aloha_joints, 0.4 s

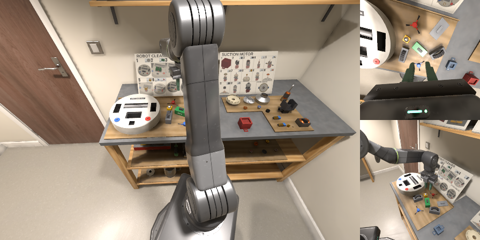R joints -37 38 68 0 74 -7, 542 287 217, 0 0 -100, 70 -72 0, 28. Torso joints 491. Base. Camera -95 32 683, 63 26 -73, 38 -92 0
[-0.654, 0.663, 1.195, -0.003, 1.285, -0.117, 0.26, 0.491, 0.000, 0.000, 0.000]

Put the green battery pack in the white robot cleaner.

[-0.656, 0.708, 1.240, -0.003, 1.194, -0.410, 0.26, 0.491, 0.000, 0.000, 0.000]
